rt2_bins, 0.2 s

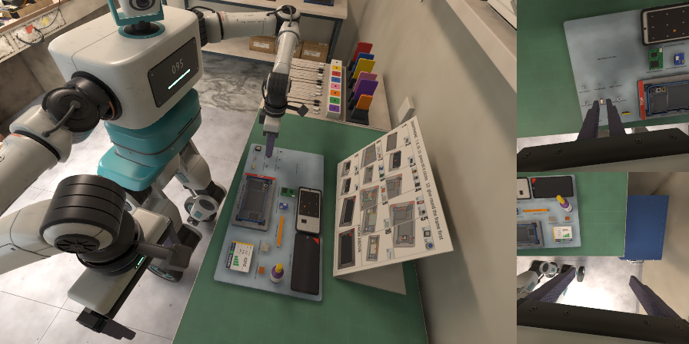R 338 -434 1014, 0 0 -100, 0 -100 0, 128. L 375 132 853, 0 0 -100, 19 -98 0, 17. Base. Camera 530 -504 1505, -18 62 -77, 93 35 6

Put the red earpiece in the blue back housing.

0 128 128 128 128 128 128 0 127 130 124 128 128 128 221 128 128 128
